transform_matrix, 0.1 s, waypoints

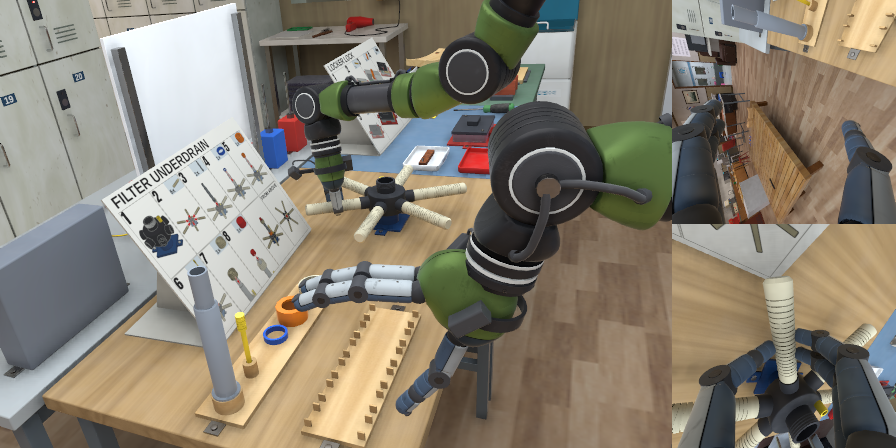R 550 -456 67, 7 -41 -91, 33 -85 41, 18, tips 0 -17 144, 12 18 146, -12 18 147. L 357 224 245, 83 1 -56, -56 0 -83, 126, tips 0 75 145, 12 -74 147, -12 -74 147. Base. Camera 258 630 590, 24 -86 -45, -97 -22 -10
right matrix: 0.943 0.325 0.066 0.550 0.323 -0.854 -0.409 -0.456 -0.077 0.407 -0.910 0.067; gripper: 0.018; thumb: 0.000 -0.017 0.144; index: 0.012 0.018 0.146; middle: -0.012 0.018 0.147
left matrix: 0.005 -0.560 0.828 0.357 -1.000 0.000 0.006 0.224 -0.003 -0.828 -0.560 0.245; gripper: 0.126; thumb: 0.000 0.075 0.145; index: 0.012 -0.074 0.147; middle: -0.012 -0.074 0.147
base: 0.000 0.000 0.000

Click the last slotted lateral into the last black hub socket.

right matrix: 0.943 0.330 0.049 0.539 0.320 -0.852 -0.415 -0.459 -0.096 0.407 -0.908 0.066; gripper: 0.004; thumb: 0.000 0.003 0.135; index: 0.012 -0.001 0.138; middle: -0.012 -0.003 0.138
left matrix: 0.002 -0.564 0.826 0.356 -1.000 0.008 0.008 0.224 -0.011 -0.826 -0.564 0.246
base: 0.000 0.000 0.001
